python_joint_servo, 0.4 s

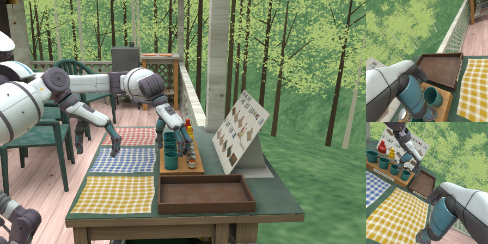R joints 120 51 -67 125 66 -89 58, 675 -117 191, 0 0 -100, 98 22 0, 93, tips 22 1 153, 30 114 155, 6 115 154. L joints 123 42 -79 96 69 -68 33, 858 116 126, -1 1 -100, -92 38 2, 88, tips 21 -5 153, 30 -112 155, 6 -114 154. Torso joints 288. Base. Camera 1215 -1056 633, -24 92 -31, 97 26 1
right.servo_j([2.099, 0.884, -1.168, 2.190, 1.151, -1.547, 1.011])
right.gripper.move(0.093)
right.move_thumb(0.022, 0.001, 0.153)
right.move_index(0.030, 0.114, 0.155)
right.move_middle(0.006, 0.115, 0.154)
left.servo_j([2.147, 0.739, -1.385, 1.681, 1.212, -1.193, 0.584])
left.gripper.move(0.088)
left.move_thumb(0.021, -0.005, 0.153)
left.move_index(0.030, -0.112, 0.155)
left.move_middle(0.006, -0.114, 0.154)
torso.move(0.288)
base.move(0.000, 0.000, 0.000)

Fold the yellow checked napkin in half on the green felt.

right.servo_j([2.050, 0.933, -1.134, 2.183, 1.254, -1.393, 0.730])
right.gripper.move(0.061)
right.move_thumb(0.022, 0.019, 0.153)
right.move_index(0.030, 0.098, 0.155)
right.move_middle(0.006, 0.097, 0.154)
left.servo_j([2.181, 0.719, -1.372, 1.666, 1.275, -1.206, 0.511])
left.gripper.move(0.056)
left.move_thumb(0.021, -0.022, 0.153)
left.move_index(0.030, -0.096, 0.155)
left.move_middle(0.006, -0.096, 0.154)
